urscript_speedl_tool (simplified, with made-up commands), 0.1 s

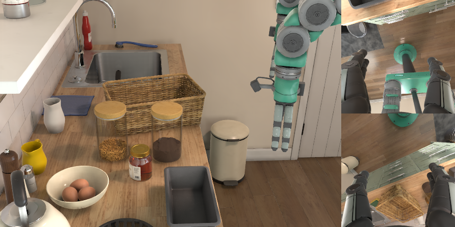R 360 478 1286, -4 100 -2, -33 -3 -94, 126, tips 0 -75 146, 12 74 147, -12 74 147. L 275 502 898, 0 100 0, 22 0 97, 126, tips 0 75 145, 12 -74 147, -12 -74 147. Camera 745, 0 45 89, 100 0 0

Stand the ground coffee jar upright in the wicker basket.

right: speedl(in_tool([-0.136, 0.134, 0.065, -0.51, -0.25, 1.49]), a=5)
right: rq_move(0)
right: set_thumb([0.000, 0.000, 0.000])
right: set_index([0.000, 0.000, 0.000])
right: set_middle([0.000, 0.000, 0.000])
left: speedl(in_tool([0.000, 0.000, 0.000, 0.00, 0.00, 0.00]), a=5)
left: rq_move(0)
left: set_thumb([0.000, 0.000, 0.000])
left: set_index([0.000, 0.000, 0.000])
left: set_middle([0.000, 0.000, 0.000])
